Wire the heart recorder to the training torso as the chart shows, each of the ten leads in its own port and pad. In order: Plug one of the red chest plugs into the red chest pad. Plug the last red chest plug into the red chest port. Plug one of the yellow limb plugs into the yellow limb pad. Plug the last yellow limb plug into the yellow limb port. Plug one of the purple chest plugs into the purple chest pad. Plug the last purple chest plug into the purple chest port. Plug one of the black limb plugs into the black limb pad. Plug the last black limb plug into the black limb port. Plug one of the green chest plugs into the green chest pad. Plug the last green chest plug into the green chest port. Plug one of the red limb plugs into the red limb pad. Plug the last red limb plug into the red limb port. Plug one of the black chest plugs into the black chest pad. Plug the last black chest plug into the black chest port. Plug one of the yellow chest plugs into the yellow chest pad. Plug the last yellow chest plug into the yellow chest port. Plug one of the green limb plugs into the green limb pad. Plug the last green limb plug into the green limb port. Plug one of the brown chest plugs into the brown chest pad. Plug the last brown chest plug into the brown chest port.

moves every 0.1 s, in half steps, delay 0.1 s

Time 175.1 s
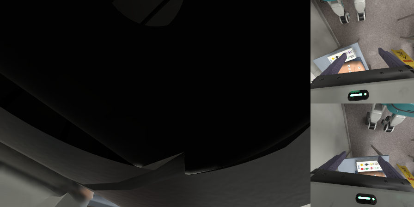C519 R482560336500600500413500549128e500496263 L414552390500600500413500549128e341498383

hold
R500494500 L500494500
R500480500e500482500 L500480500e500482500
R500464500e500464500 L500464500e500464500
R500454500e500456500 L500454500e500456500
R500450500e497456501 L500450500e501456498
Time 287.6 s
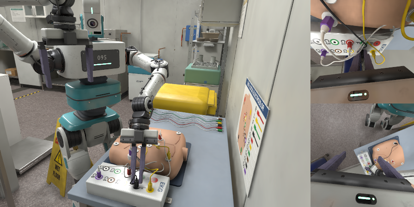C519 R429544415500600500573500569128e354481420 L488618383499582443600500498013e505543492

L502500501500500500511
hold
hold
hold
L498500499
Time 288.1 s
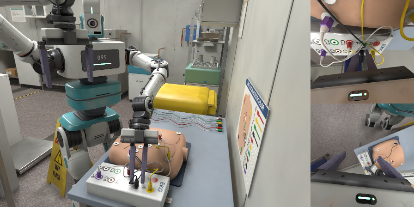C519 R429544415500600500573500569128e354481420 L489618383499582443600500498024e505543492

hold
L499484506
L500458521502498501500e523464512
Re500500500 L502432530506494501500e523440512
L500412534516486500500
L500416550524480502500
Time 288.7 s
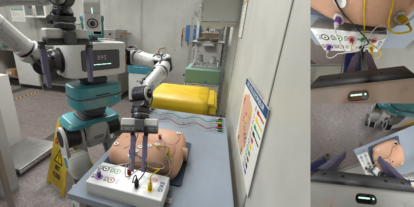C519 R429544415500600500573500569128e354481420 L489607388501584446600500502024e509536494

L500440580530478503500
L507464601532476504500
L507478610531476505500e524456531
L506486612530476507500e525462534
L507492613529474509500e528474536
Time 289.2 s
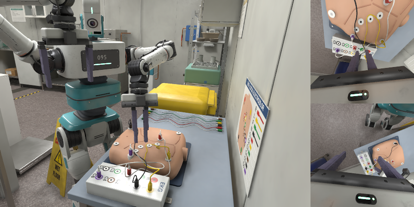C519 R429544415500600500573500569128e354481420 L490594412507595470597500523024e513520499

L507494615531474510500e528482536
L507496615530476512500e529486538
L505498614529476513500
L507498615529476513500
L507498615528476515500
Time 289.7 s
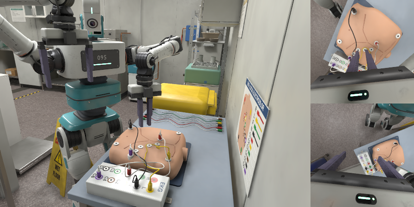C519 R429544415500600500573500569128e354481420 L491593443501600497589500545024e522515511

L507500615527474517500
L505500614527474517500e533504561
L505502614526476519500e532506567
L507502615525476520500e533516574
L507506615524476522500e531520582
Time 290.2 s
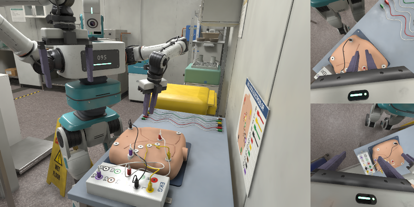C519 R429544415500600500573500569128e354481420 L493593474484597519576500565024e531516528

L507508615524476522500
L506510612522476523500
L506514612521476525500
L507518610519476524500
L506524608517476523500
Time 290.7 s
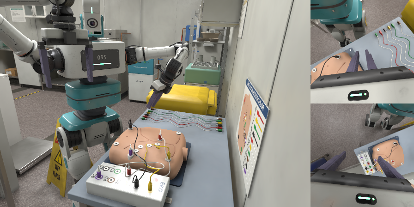C519 R429544415500600500573500569128e354481420 L495595505458585530559501581024e538523555

L505530605517478523500
L506538599516478525500
L507548592514478525500
L505560580512478525500
L504570564511480522500e488524530
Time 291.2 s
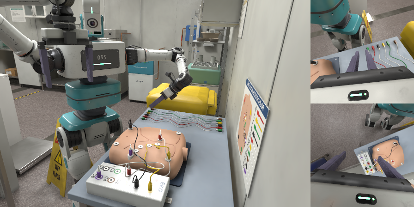C519 R429544415500600500573500569128e354481420 L496606533432568528539501592024e534534582

L504570543508484518500e498518504
L502562522505490512500
L501542507503496504500
L501518503
L500504500
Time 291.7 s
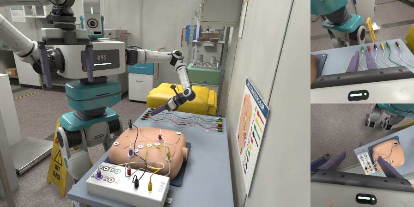C519 R429544415500600500573500569128e354481420 L497621541421557524529500596024e533539584

L500500500500500500500
hold
hold
L471504507500500500505
L442512514
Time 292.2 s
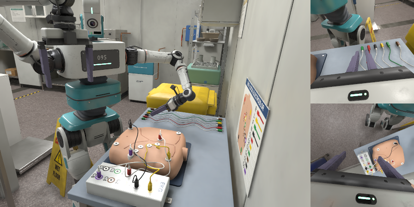C519 R429544415500600500573500569128e354481420 L496622541422557523529500596024e533539584

L436518518
L446522516
L469528511
L489532503
L500528500
